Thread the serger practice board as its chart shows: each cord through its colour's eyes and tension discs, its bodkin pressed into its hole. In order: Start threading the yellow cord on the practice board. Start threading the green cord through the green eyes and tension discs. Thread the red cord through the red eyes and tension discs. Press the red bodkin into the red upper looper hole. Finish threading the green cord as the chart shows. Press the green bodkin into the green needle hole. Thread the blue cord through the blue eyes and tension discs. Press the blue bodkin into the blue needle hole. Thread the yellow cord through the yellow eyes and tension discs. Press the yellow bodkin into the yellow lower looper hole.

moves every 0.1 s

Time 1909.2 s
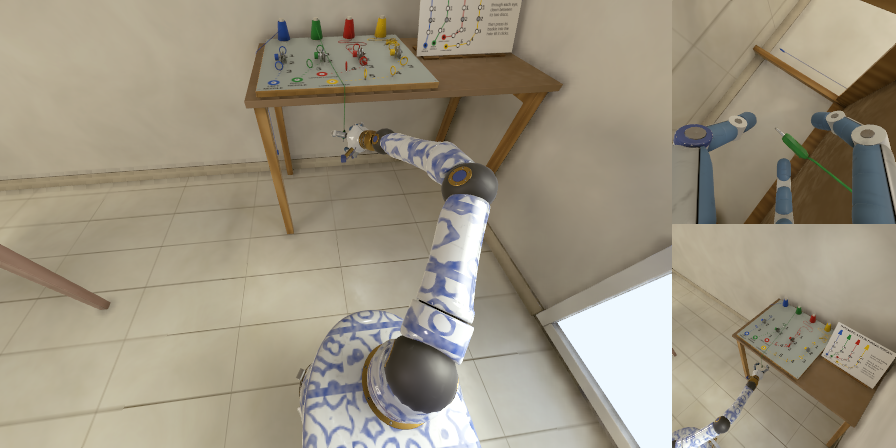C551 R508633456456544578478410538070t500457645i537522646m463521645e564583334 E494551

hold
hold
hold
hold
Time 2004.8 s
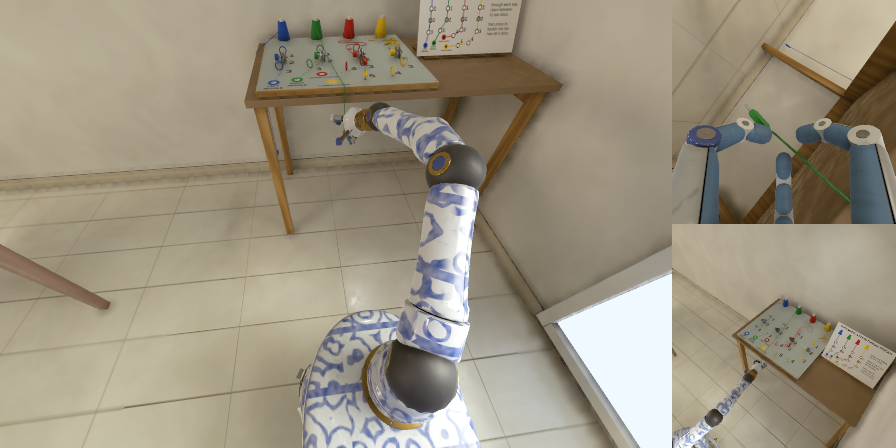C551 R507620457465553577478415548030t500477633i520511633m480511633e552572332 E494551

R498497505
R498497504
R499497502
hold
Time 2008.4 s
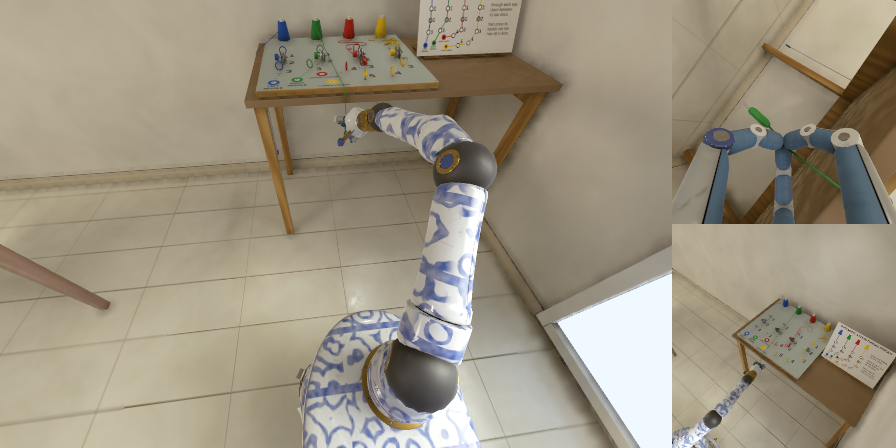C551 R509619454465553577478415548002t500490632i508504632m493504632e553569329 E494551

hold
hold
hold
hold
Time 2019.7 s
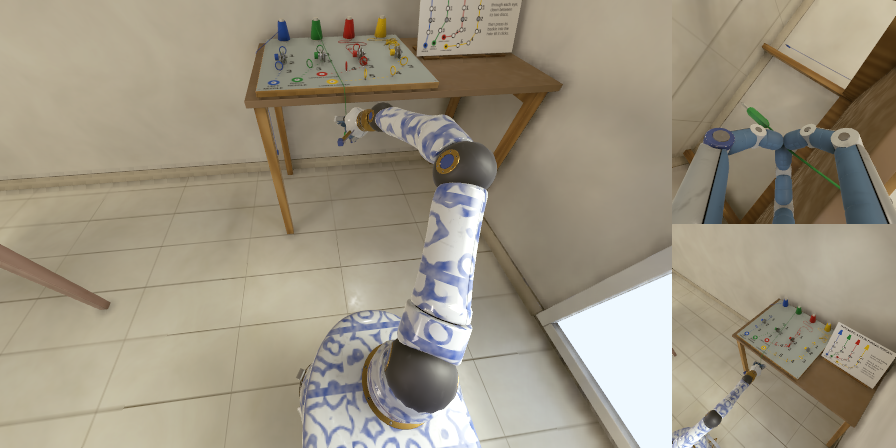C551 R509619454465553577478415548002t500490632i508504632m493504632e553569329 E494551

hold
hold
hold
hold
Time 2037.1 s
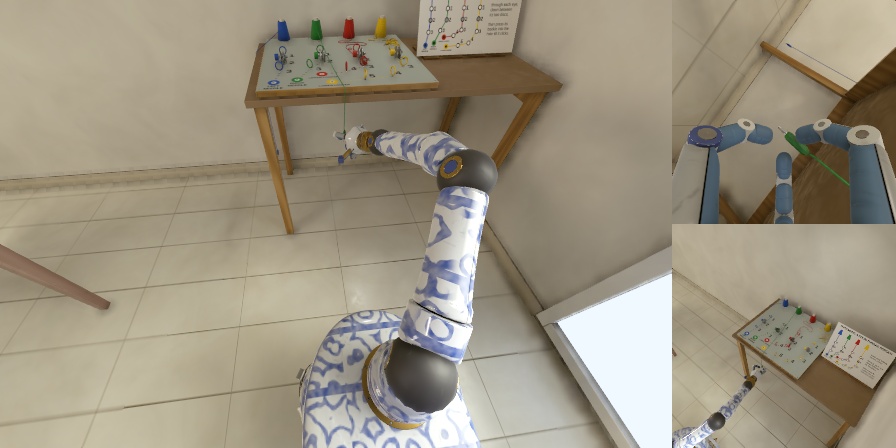C551 R509633453463547580480412543028t500478633i519511632m481511633e558574332 E494551

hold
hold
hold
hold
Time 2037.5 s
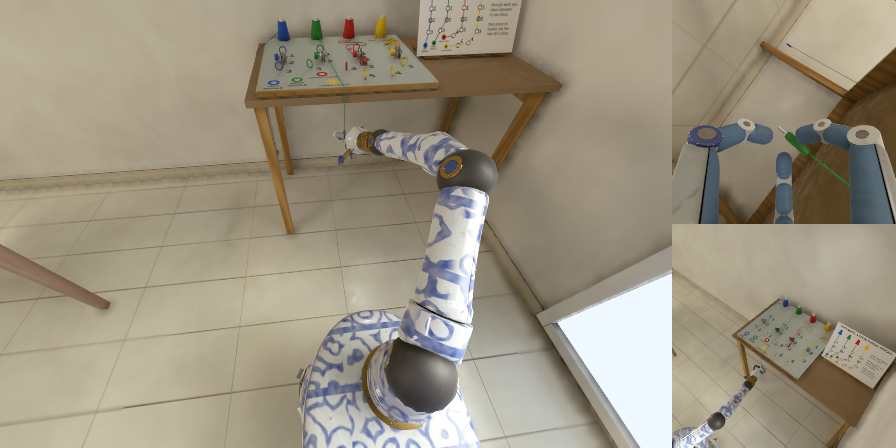C551 R509633453463547580480412543028t500478633i519511632m481511633e558574332 E494551

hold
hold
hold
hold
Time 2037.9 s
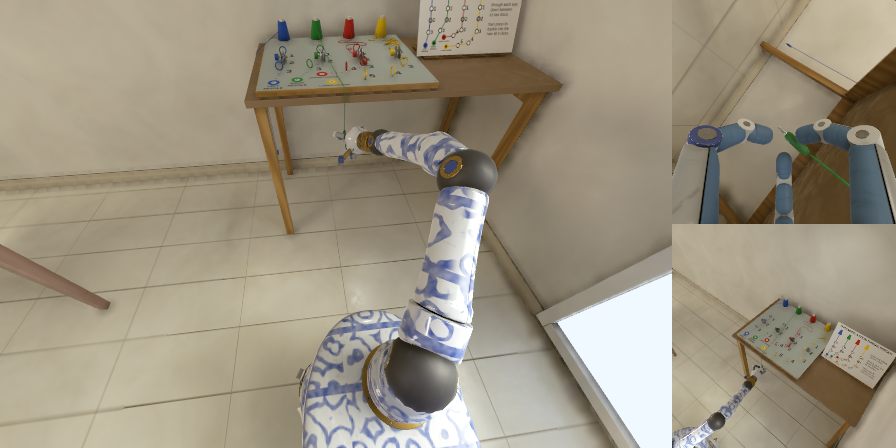C551 R509633453463547580480412543028t500478633i519511632m481511633e558574332 E494551

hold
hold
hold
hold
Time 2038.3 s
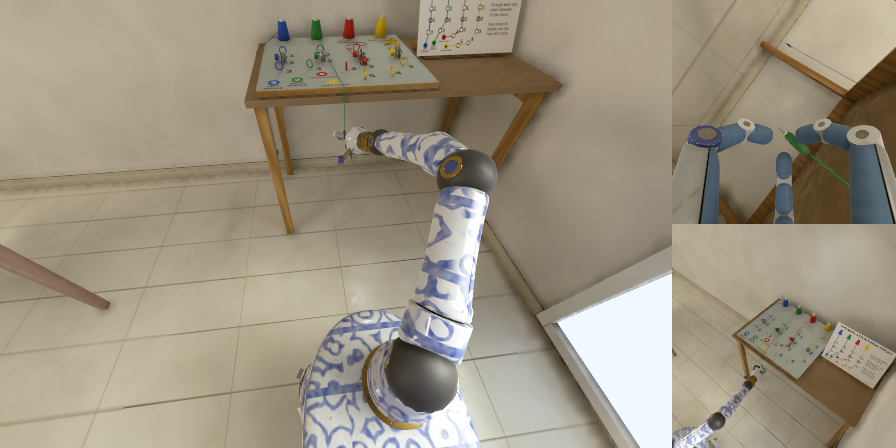C551 R509633453463547580480412543028t500478633i519511632m481511633e558574332 E494551

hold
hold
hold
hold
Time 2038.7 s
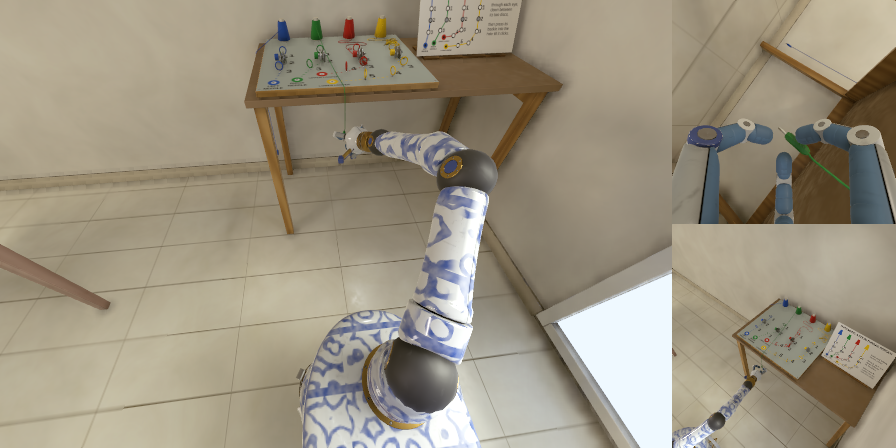C551 R509633453463547580480412543028t500478633i519511632m481511633e558574332 E494551

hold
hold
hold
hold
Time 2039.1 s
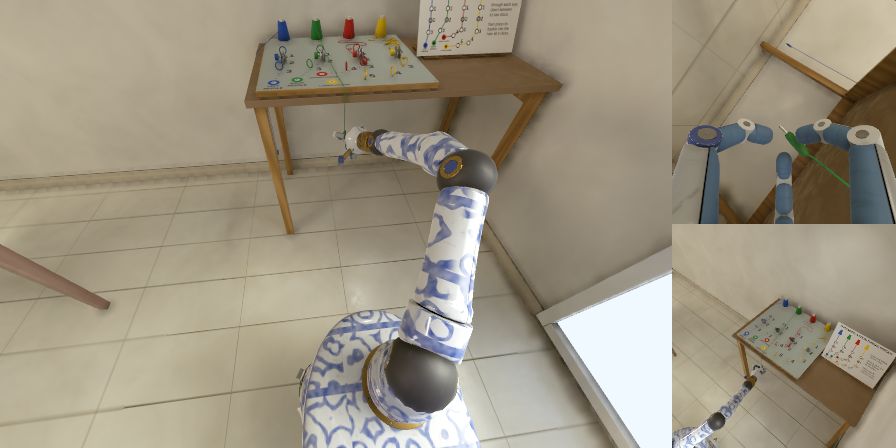C551 R509633453463547580480412543028t500478633i519511632m481511633e558574332 E494551

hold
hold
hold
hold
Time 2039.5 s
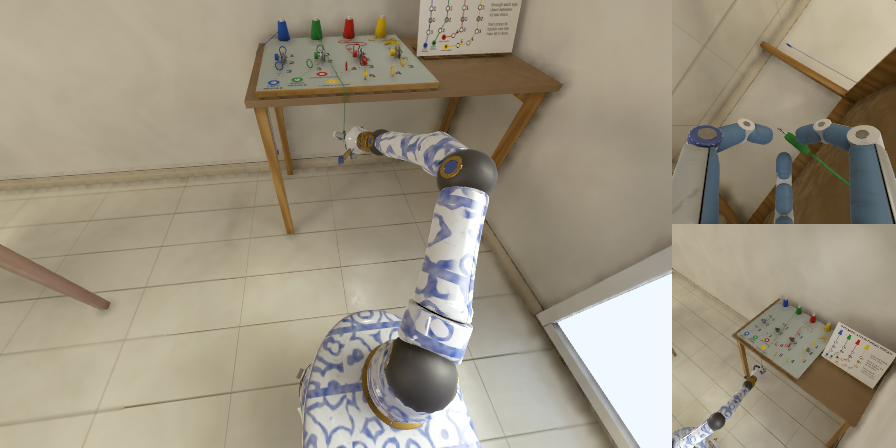C551 R509633453463547580480412543028t500478633i519511632m481511633e558574332 E494551

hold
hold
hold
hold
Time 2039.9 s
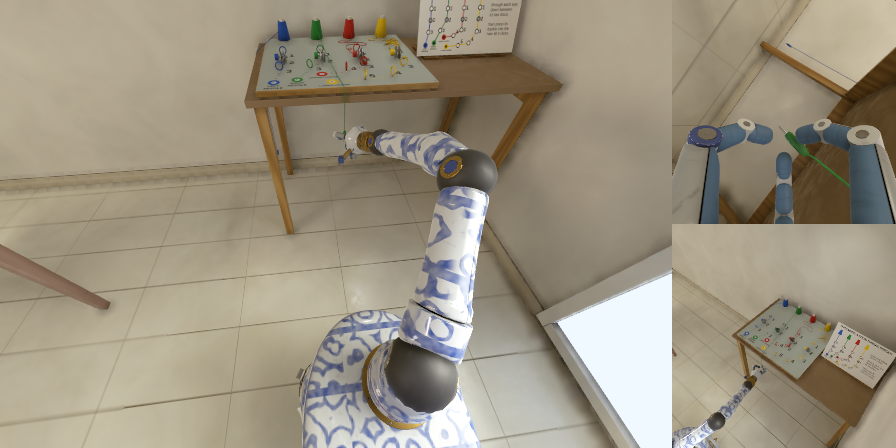C551 R509633453463547580480412543028t500478633i519511632m481511633e558574332 E494551

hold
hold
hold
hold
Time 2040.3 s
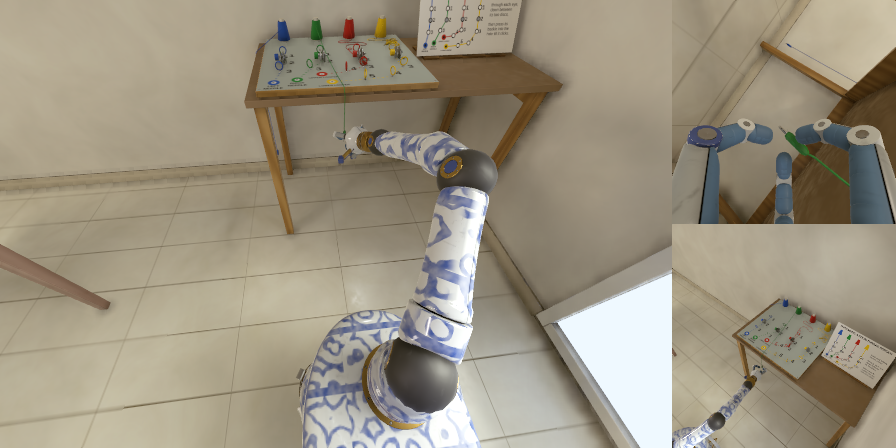C551 R509633453463547580480412543028t500478633i519511632m481511633e558574332 E494551

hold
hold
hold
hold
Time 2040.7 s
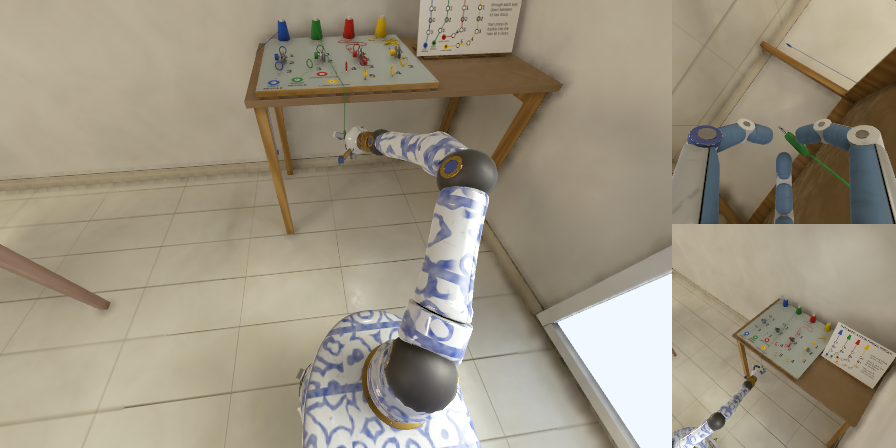C551 R509633453463547580480412543028t500478633i519511632m481511633e558574332 E494551

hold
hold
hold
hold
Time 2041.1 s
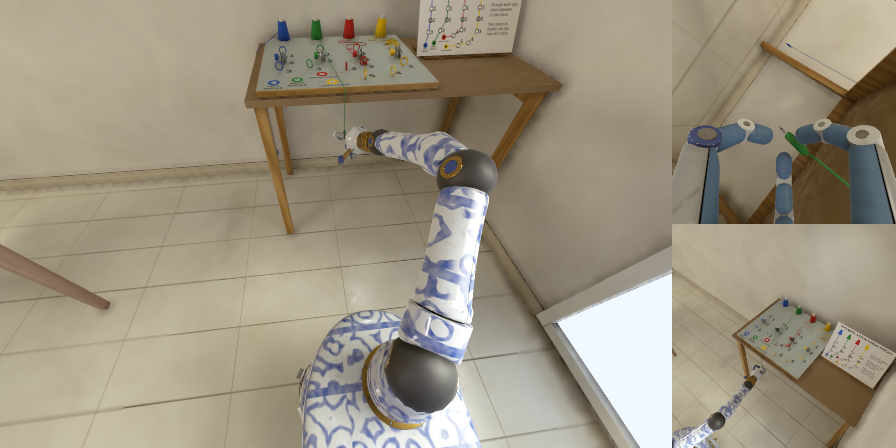C551 R509633453463547580480412543028t500478633i519511632m481511633e558574332 E494551

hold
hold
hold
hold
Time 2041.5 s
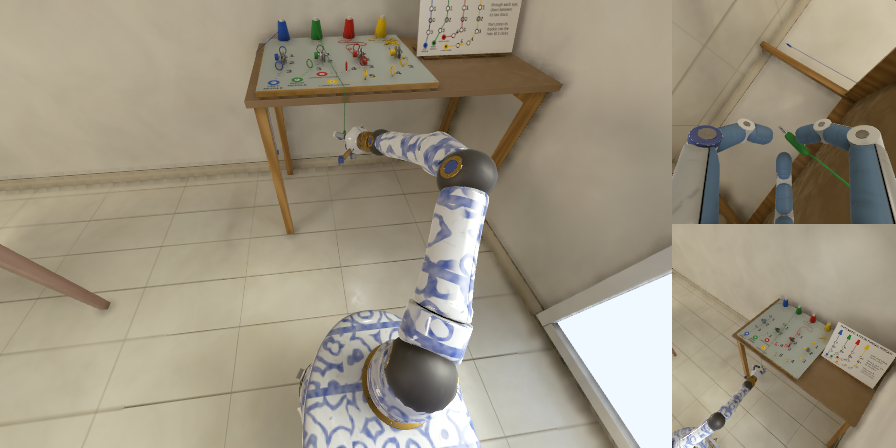C551 R509633453463547580480412543028t500478633i519511632m481511633e558574332 E494551

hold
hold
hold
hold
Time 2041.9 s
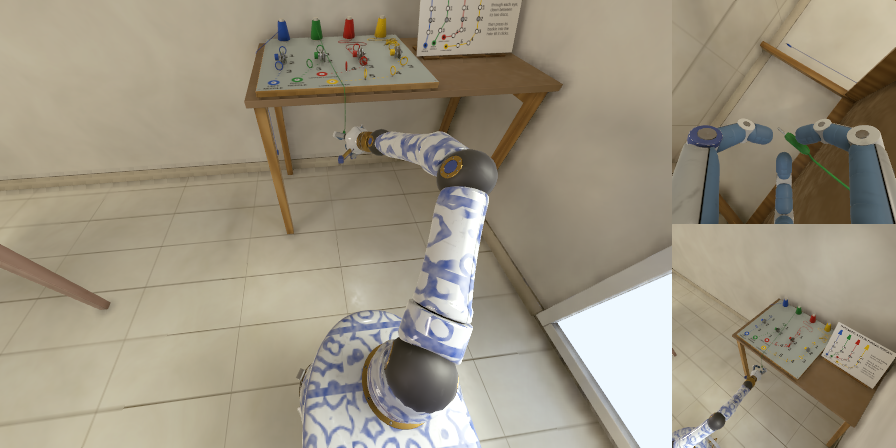C551 R509633453463547580480412543028t500478633i519511632m481511633e558574332 E494551

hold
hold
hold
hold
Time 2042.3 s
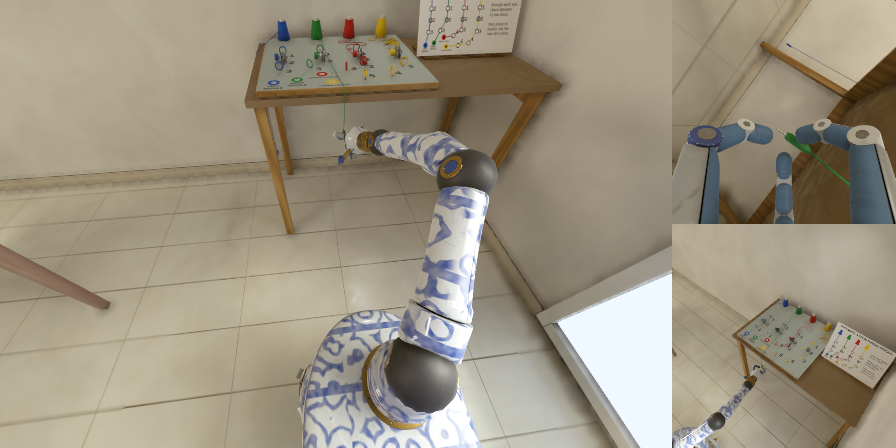C551 R509633453463547580480412543028t500478633i519511632m481511633e558574332 E494551

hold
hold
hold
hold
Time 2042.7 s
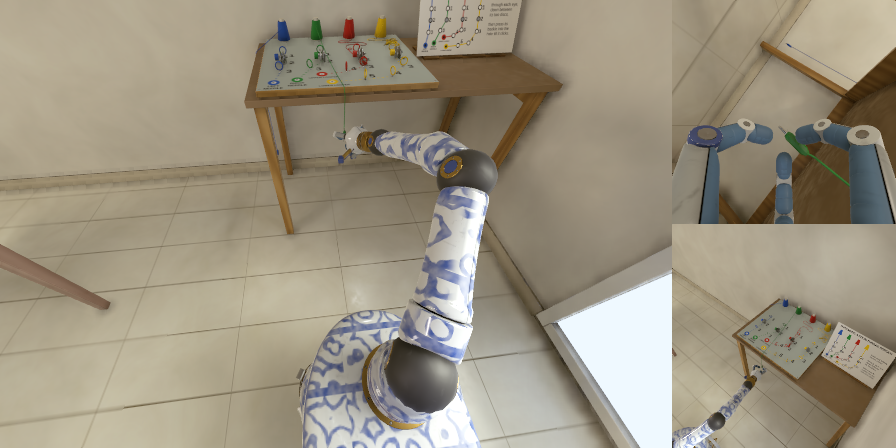C551 R509633453463547580480412543028t500478633i519511632m481511633e558574332 E494551

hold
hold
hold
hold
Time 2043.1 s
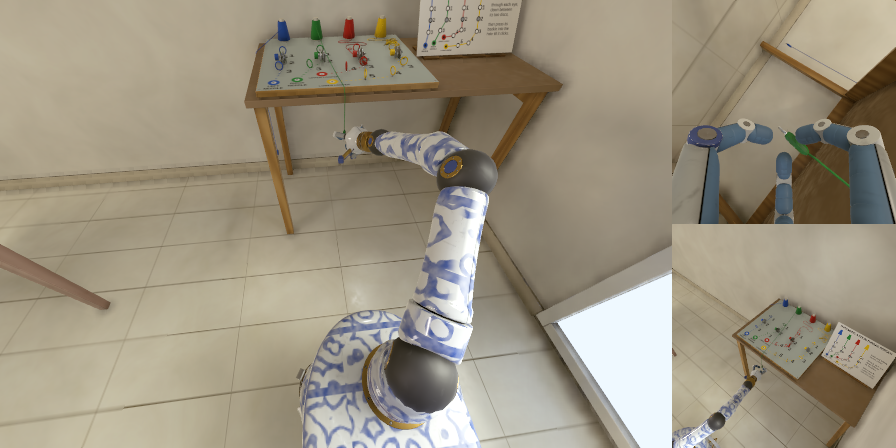C551 R509633453463547580480412543028t500478633i519511632m481511633e558574332 E494551

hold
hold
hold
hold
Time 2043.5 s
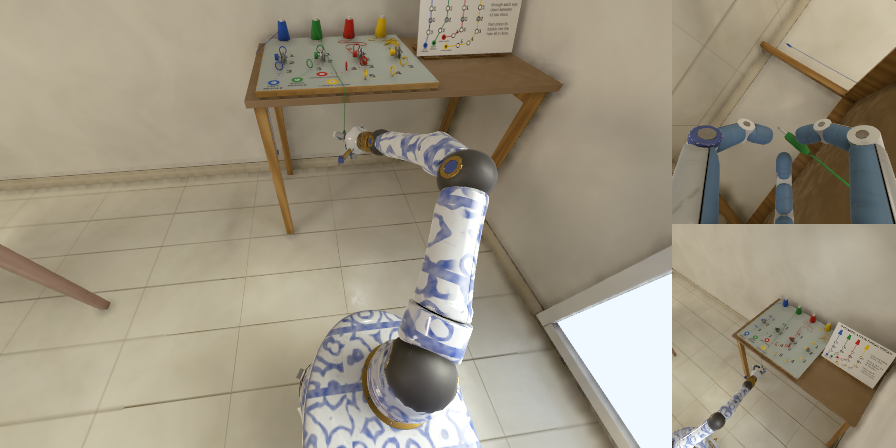C551 R509633453463547580480412543028t500478633i519511632m481511633e558574332 E494551

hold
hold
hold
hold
